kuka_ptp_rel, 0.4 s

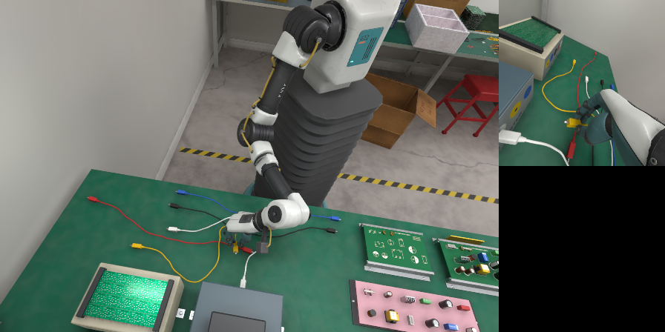R joints 3 25 88 -9 -111 133, 314 -500 83, 12 -13 -98, -73 -68 0, 5, tips 11 36 124, 25 56 127, 7 57 126, -10 42 56, -22 41 51. Torso joints 417. Base. Camera 588 -650 870, -53 32 -78, 42 90 8

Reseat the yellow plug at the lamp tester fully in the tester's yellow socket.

PTP_REL {A1 0.23, A2 -0.08, A3 -0.31, A4 -0.13, A5 -0.08, A6 -0.11}
GRIP(0.0)
SET_thumb({thumb_x -0.6, thumb_y -6.3, thumb_z 2.1})
SET_index({index_x 0.7, index_y 2.5, index_z 1.0})
SET_middle({middle_x -0.2, middle_y 3.2, middle_z 1.0})
SET_ring({ring_x -0.5, ring_y 0.6, ring_z 2.6})
SET_little({little_x 0.5, little_y -0.7, little_z 2.7})
